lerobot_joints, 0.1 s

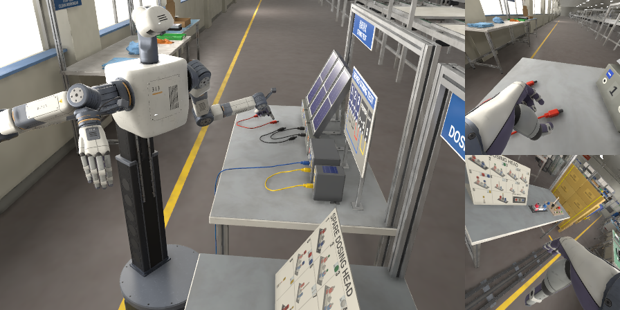R joints 107 104 -83 139 73 -89 57, 363 -422 325, 0 0 -100, 91 -42 0, 96, tips 15 -12 123, 21 106 124, 4 106 125, -13 107 122, -28 104 102. L joints -29 25 70 89 -6 -71 112, 39 834 57, 26 56 -79, 91 -42 0, 26, tips 15 -18 124, 15 -75 125, 7 -44 74, -10 -40 66, -21 -39 60. Torso joints 780. Base. Camera 1258 -890 863, -59 67 -45, 75 66 0
{"right_j1.pos": 107.2, "right_j2.pos": 103.8, "right_j3.pos": -83.2, "right_j4.pos": 138.8, "right_j5.pos": 73.5, "right_j6.pos": -89.1, "right_j7.pos": 57.1, "right_grip.pos": 100, "right_thumb_x.pos": 14.9, "right_thumb_y.pos": -12.0, "right_thumb_z.pos": 123.1, "right_index_x.pos": 21.1, "right_index_y.pos": 105.7, "right_index_z.pos": 124.2, "right_middle_x.pos": 4.0, "right_middle_y.pos": 106.3, "right_middle_z.pos": 125.3, "right_ring_x.pos": -12.5, "right_ring_y.pos": 106.7, "right_ring_z.pos": 121.6, "right_little_x.pos": -28.1, "right_little_y.pos": 104.4, "right_little_z.pos": 102.2, "left_j1.pos": -28.9, "left_j2.pos": 25.3, "left_j3.pos": 69.7, "left_j4.pos": 88.5, "left_j5.pos": -6.5, "left_j6.pos": -70.5, "left_j7.pos": 111.6, "left_grip.pos": 27, "left_thumb_x.pos": 14.6, "left_thumb_y.pos": -18.5, "left_thumb_z.pos": 124.4, "left_index_x.pos": 14.8, "left_index_y.pos": -75.3, "left_index_z.pos": 125.3, "left_middle_x.pos": 6.6, "left_middle_y.pos": -43.9, "left_middle_z.pos": 74.0, "left_ring_x.pos": -9.8, "left_ring_y.pos": -40.3, "left_ring_z.pos": 66.2, "left_little_x.pos": -21.0, "left_little_y.pos": -38.8, "left_little_z.pos": 60.0, "t1.pos": 779.9, "forward.pos": 0.0, "left.pos": 0.0, "turn_left.pos": 0.0}

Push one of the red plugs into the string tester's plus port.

{"right_j1.pos": 107.1, "right_j2.pos": 103.7, "right_j3.pos": -83.2, "right_j4.pos": 138.9, "right_j5.pos": 73.4, "right_j6.pos": -89.1, "right_j7.pos": 57.2, "right_grip.pos": 100, "right_thumb_x.pos": 14.9, "right_thumb_y.pos": -12.0, "right_thumb_z.pos": 123.1, "right_index_x.pos": 21.1, "right_index_y.pos": 105.6, "right_index_z.pos": 124.3, "right_middle_x.pos": 3.9, "right_middle_y.pos": 106.3, "right_middle_z.pos": 125.3, "right_ring_x.pos": -12.6, "right_ring_y.pos": 106.7, "right_ring_z.pos": 121.6, "right_little_x.pos": -28.1, "right_little_y.pos": 104.4, "right_little_z.pos": 102.2, "left_j1.pos": -28.8, "left_j2.pos": 26.9, "left_j3.pos": 69.1, "left_j4.pos": 85.5, "left_j5.pos": -6.2, "left_j6.pos": -69.1, "left_j7.pos": 112.3, "left_grip.pos": 20, "left_thumb_x.pos": 14.6, "left_thumb_y.pos": -23.5, "left_thumb_z.pos": 124.4, "left_index_x.pos": 14.8, "left_index_y.pos": -70.3, "left_index_z.pos": 125.3, "left_middle_x.pos": 6.6, "left_middle_y.pos": -44.1, "left_middle_z.pos": 73.7, "left_ring_x.pos": -9.8, "left_ring_y.pos": -40.4, "left_ring_z.pos": 66.2, "left_little_x.pos": -20.9, "left_little_y.pos": -39.2, "left_little_z.pos": 59.8, "t1.pos": 780.4, "forward.pos": 0.0, "left.pos": 0.1, "turn_left.pos": 0.0}
